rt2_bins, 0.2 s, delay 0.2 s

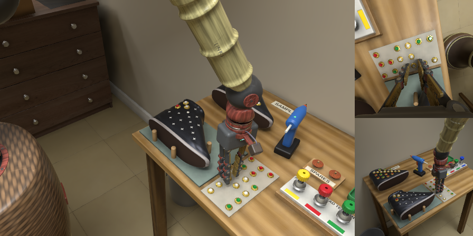R 632 -152 38, 0 0 -100, -100 7 0, 25. Camera 226 -577 694, 38 68 -63, 88 -48 0

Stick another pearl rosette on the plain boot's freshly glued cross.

0 128 128 123 128 127 128 207
